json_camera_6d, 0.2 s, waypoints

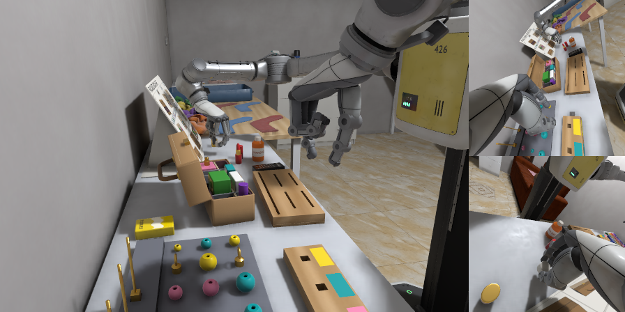R -56 -52 1163, 4 95 31, 80 16 -58, 17, tips 16 34 133, 25 68 135, 7 67 135, -11 46 60. L 131 -5 489, 3 95 30, 62 22 -75, 13, tips 15 -30 134, 16 -71 136, 7 -47 79, -11 -43 71. Base. Camera 354, -3 -95 -31
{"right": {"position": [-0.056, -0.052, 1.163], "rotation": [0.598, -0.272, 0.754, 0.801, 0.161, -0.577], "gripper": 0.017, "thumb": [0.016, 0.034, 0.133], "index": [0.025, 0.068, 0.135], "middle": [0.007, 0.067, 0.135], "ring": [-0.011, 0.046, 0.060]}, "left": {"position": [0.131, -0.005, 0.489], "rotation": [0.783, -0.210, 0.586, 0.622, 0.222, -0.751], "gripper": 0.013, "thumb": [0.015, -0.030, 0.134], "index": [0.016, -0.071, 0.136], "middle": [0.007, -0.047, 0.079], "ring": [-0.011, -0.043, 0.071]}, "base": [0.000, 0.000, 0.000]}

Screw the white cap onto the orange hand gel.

{"right": {"position": [-0.053, -0.066, 1.156], "rotation": [0.518, -0.287, 0.806, 0.854, 0.134, -0.502], "gripper": 0.002, "thumb": [0.018, 0.058, 0.125], "index": [0.023, 0.056, 0.131], "middle": [0.007, 0.055, 0.130], "ring": [-0.011, 0.046, 0.060]}, "left": {"position": [0.131, -0.006, 0.489], "rotation": [0.783, -0.210, 0.586, 0.622, 0.221, -0.751], "gripper": 0.013, "thumb": [0.015, -0.030, 0.134], "index": [0.016, -0.072, 0.135], "middle": [0.007, -0.047, 0.080], "ring": [-0.011, -0.043, 0.071]}, "base": [0.000, 0.000, 0.000]}
